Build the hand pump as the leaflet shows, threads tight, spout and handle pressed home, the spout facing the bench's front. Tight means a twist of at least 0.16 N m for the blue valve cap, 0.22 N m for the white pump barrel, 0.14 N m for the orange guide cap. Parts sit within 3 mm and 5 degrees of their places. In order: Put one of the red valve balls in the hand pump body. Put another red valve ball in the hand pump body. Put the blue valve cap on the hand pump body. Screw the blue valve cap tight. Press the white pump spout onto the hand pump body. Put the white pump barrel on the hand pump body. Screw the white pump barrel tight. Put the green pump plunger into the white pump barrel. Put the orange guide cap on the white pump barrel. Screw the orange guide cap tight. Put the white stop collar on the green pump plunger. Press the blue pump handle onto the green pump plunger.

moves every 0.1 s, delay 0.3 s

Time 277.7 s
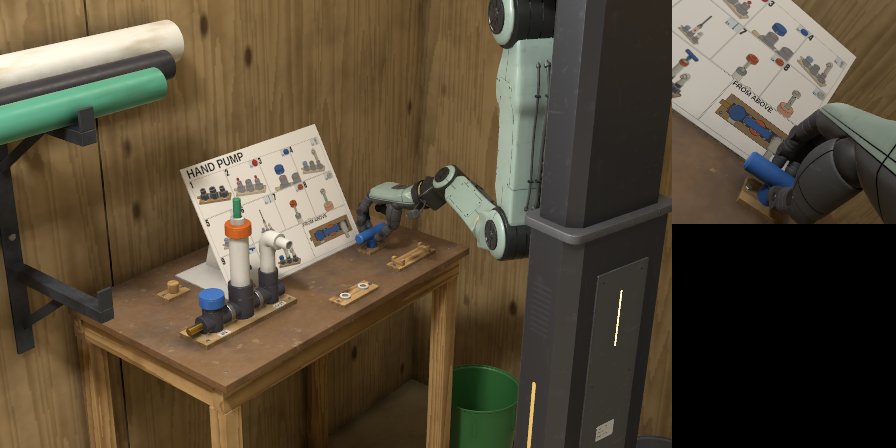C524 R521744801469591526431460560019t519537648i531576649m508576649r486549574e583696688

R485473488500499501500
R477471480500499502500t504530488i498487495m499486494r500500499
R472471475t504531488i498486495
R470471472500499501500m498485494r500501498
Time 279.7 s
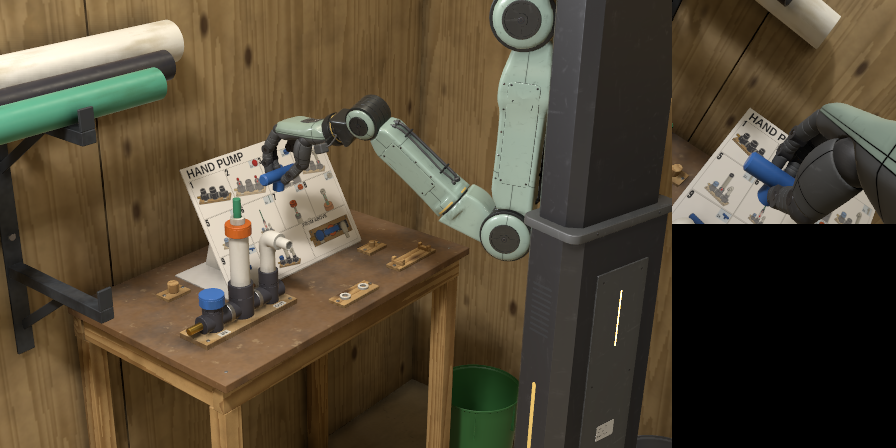C524 R468685745465590526432457559018t519538648i531575649m508575649r486552568e581696692

R475487461500500498500
R477491464t504529489
R483496473500500499500
R490500483
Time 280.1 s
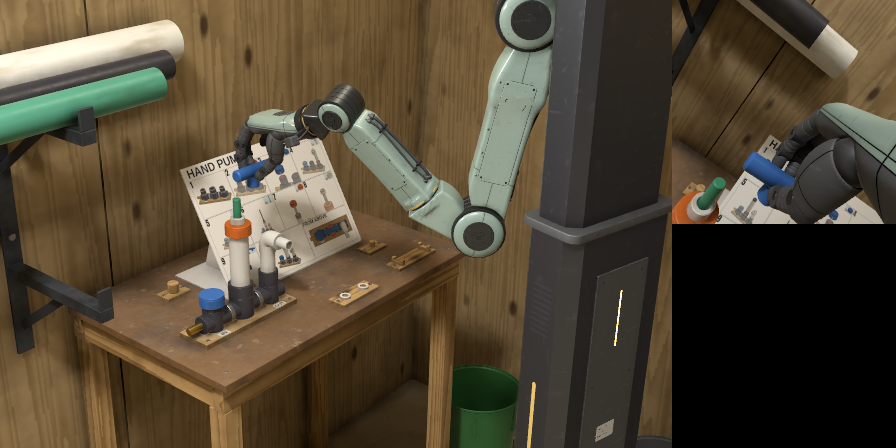C524 R457677727468591526431458559019t519538648i531575649m508576649r486552568e565694693

R496501493
hold
Rt503530488
hold
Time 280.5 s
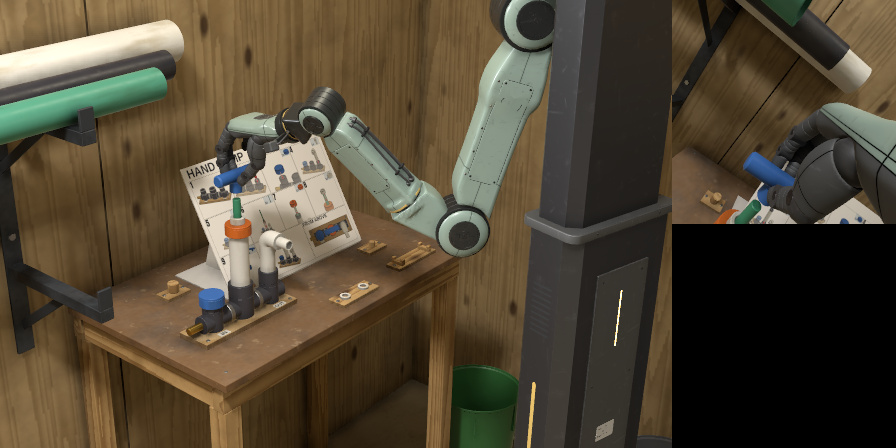C524 R450676716469591527431459560019t519538648i531575649m508576649r486552568e557693690

hold
R500501500499501499500
R500502499t504531488i498485495
R500503499499501499500
R500504500499501498500
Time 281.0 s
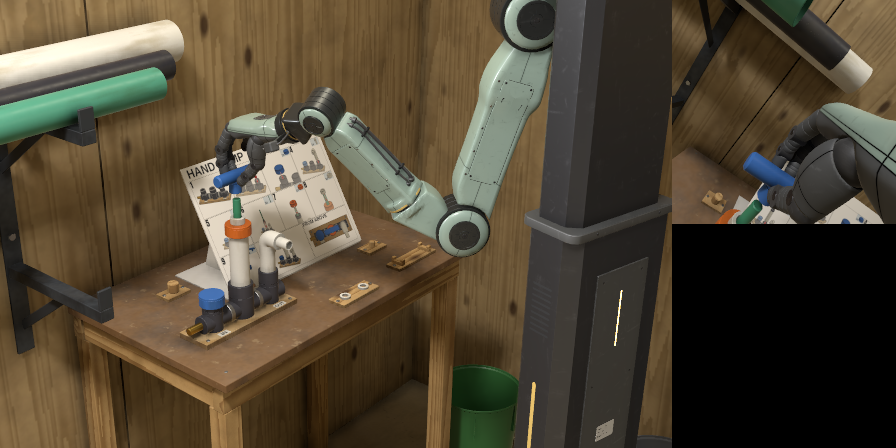C524 R450676716469591527431459559018t519538648i531575649m508576649r486552568e557693690

R500505500
R500506500
R500506500
R501506500
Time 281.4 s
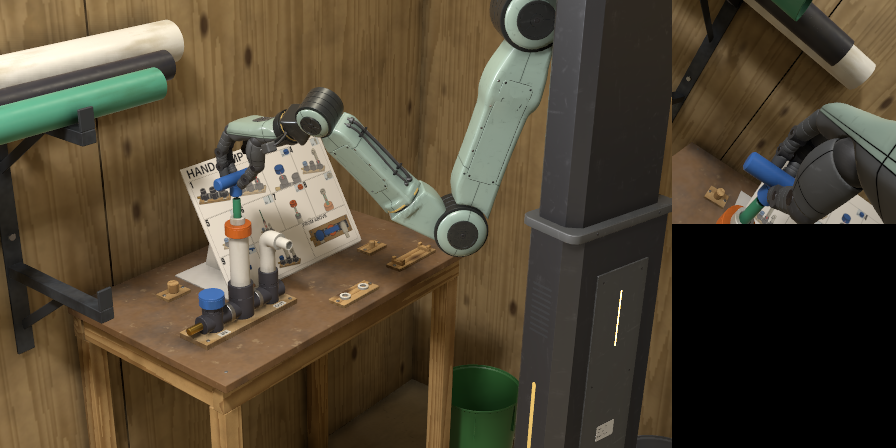C524 R450677716471592526431462561018t519538648i531575649m508576649r486552568e555692690

R501505500
R500503500
hold
R500501500t503530489
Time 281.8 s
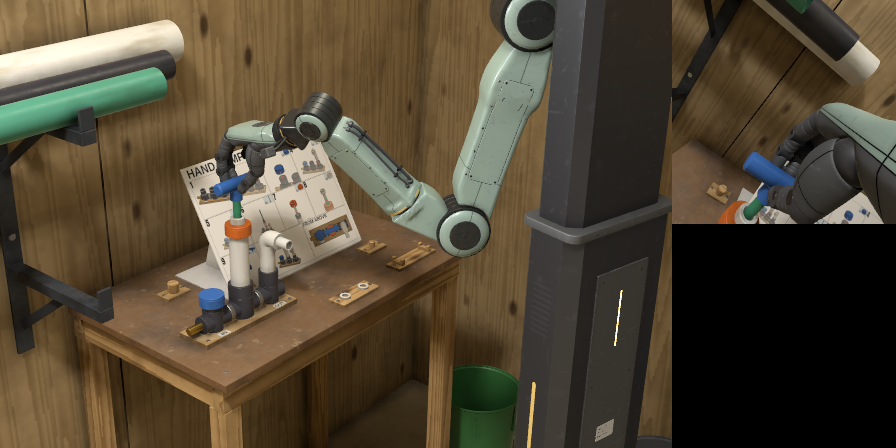C524 R450680716472592526431462561018t519538648i531575649m508576649r486552568e557693690

R500500500
hold
hold
hold
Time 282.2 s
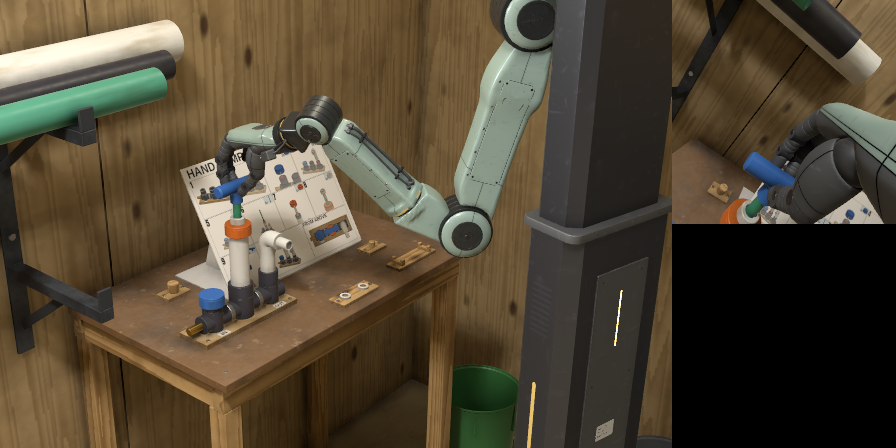C524 R450681716472592526431462561018t519538648i531575649m508576649r486552568e558693690

R500502500t503529489i497486495
R500504499
R500506499500501500500
R500508500t504530488i498485495
R500508500t504532487m499485493
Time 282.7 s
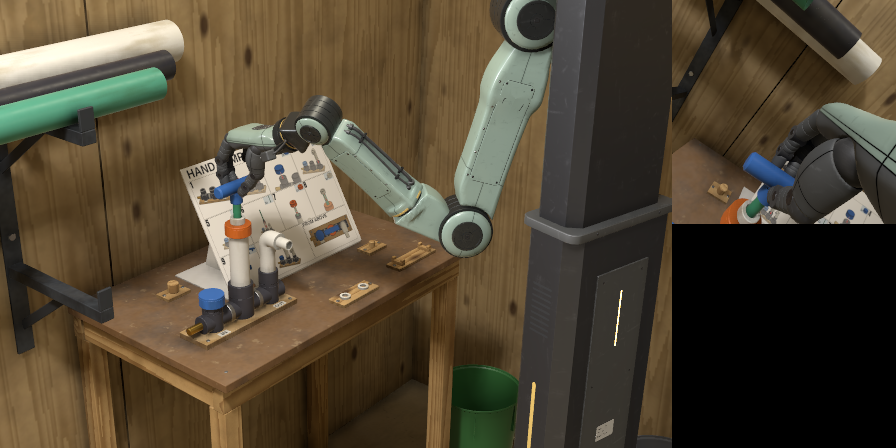C524 R450681716472592526431462561019t519537648i531575649m508576649r486552568e558693690

R500508501
R500510501t504533487i498483494m499484493
R499513501t504534486
R498514502t504534485i498481493m499482492
